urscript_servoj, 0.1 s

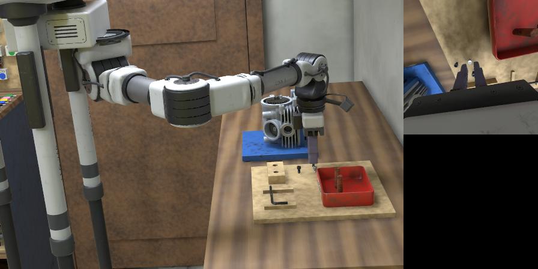R joints 57 91 -90 106 91 -89 49, 728 -30 54, 0 0 -100, 1 -100 0, 16. Torso joints 645. Base. Camera 628 -1573 657, -10 94 -32, 99 8 -8
servoj([0.9889, 1.5889, -1.5793, 1.8529, 1.5877, -1.5544, 0.8547])
rq_move(219)
set_torso([0.645])
set_base([0.000, 0.000, 0.0000])

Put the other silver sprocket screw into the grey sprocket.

servoj([0.9873, 1.5786, -1.5896, 1.8539, 1.5748, -1.5475, 0.8574])
